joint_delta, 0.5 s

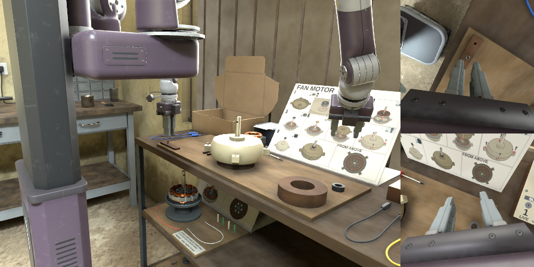R joints 26 72 -9 102 103 35 22, 554 -295 168, 55 35 -76, 54 -84 0, 46. L joints 23 44 53 82 9 1 -102, 341 304 69, -1 -1 -100, 94 33 -1, 16. Torso joints 879. Base. Camera -242 -705 352, 57 78 -24, 81 -59 1

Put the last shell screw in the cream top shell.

L497528541431505495492500 B500500500
